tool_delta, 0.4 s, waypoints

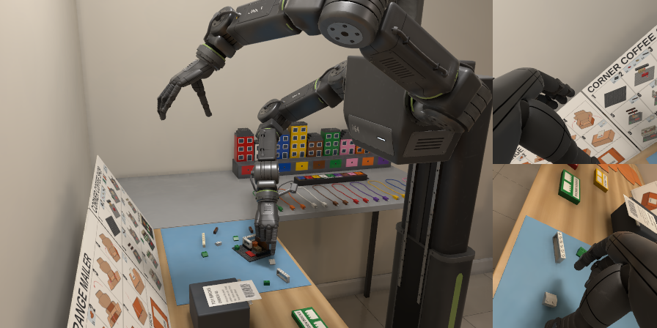R 81 552 1071, 7 100 2, -7 3 -100, 43, tips 13 2 104, 13 78 105, 5 37 62, -8 34 55, -18 32 50. L -129 163 920, 0 100 0, 96 0 27, 81, tips 13 10 103, 18 -89 104, 3 -90 105, -11 -90 102, -24 -88 86. Base. Camera 1412, 0 29 96, 100 -1 0

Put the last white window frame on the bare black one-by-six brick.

R523570512499493438500t500500500i500500500m500500500r500500500l500500499 L500500500500500500500 B500500500
